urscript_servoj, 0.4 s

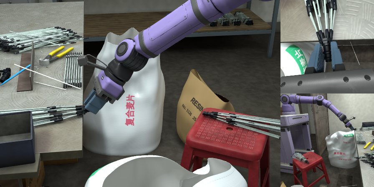R joints -19 91 -43 55 111 27 105, 1122 -48 725, 64 8 -77, 12 -99 0, 18. Camera 1104 1005 1299, -10 -88 -46, -99 12 0
servoj([-0.3298, 1.5946, -0.7506, 0.9595, 1.9406, 0.4630, 1.8349])
rq_move(207)

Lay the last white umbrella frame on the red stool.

servoj([-0.3555, 1.5697, -0.7455, 1.0515, 2.0574, 0.4787, 1.7045])
rq_move(255)
